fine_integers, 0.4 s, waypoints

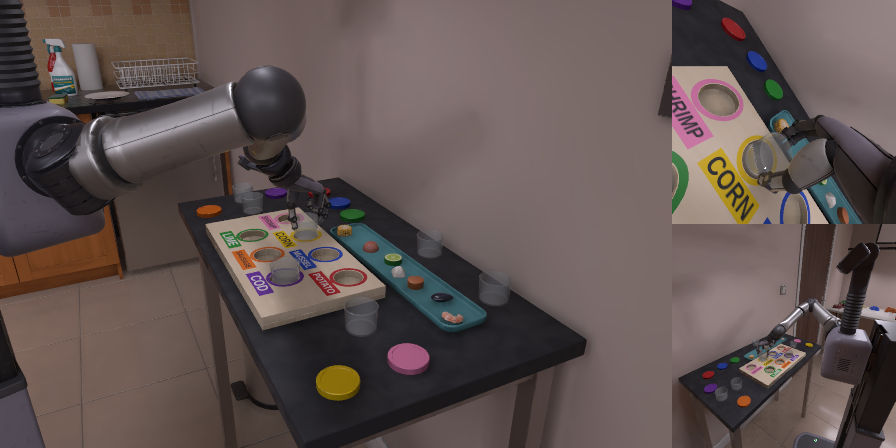R 487 -125 921, 0 0 -100, 99 -10 0, 43, tips 13 10 105, 20 67 105, 5 64 105, -9 35 47. Base. Camera -124 -900 1336, 61 69 -40, 74 -67 -2
48653,-12503,92055,-23341,-21021,7,4322,1260,966,10461,2028,6676,10524,518,6420,10533,-878,3526,4724,0,0,0

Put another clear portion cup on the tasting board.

48723,-12471,90816,-23360,-21046,-51,2878,1348,2127,10376,1967,6024,10455,511,5893,10429,-875,3489,4797,56,-1,6
